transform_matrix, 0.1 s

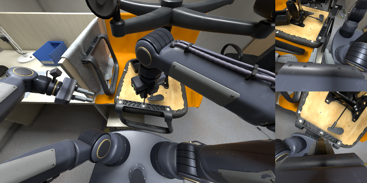R 273 12 234, 11 3 -99, 57 -82 3, 27. L 244 276 190, 20 -74 -65, -97 -26 0, 26. Base. Head 9 54. Camera 42 12 571, 57 9 -81, 15 -99 0
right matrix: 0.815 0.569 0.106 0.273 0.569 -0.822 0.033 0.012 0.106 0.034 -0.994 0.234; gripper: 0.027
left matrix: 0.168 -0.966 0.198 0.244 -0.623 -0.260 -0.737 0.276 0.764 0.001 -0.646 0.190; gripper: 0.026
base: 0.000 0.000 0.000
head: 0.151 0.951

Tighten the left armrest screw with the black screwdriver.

right matrix: 0.427 0.899 0.099 0.271 0.902 -0.432 0.025 0.013 0.065 0.079 -0.995 0.234; gripper: 0.000
left matrix: 0.168 -0.966 0.198 0.244 -0.624 -0.260 -0.737 0.276 0.763 0.001 -0.646 0.190
head: 0.149 0.951
